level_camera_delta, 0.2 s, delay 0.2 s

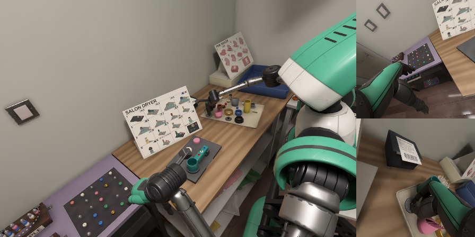R 106 775 1063, 0 100 0, -10 0 99, 0, tips 15 36 124, 17 54 126, 6 44 70, -9 40 62, -21 39 56. L -150 521 294, 0 100 0, 85 0 -52, 96, tips 15 12 123, 21 -106 124, 4 -106 125, -13 -107 122, -28 -104 102. Base. Camera 799, -9 59 80, 99 15 0

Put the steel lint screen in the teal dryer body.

R496472489500498500500t501505499i501494498m500500497r499501498l500501499 L500500500 B500500500
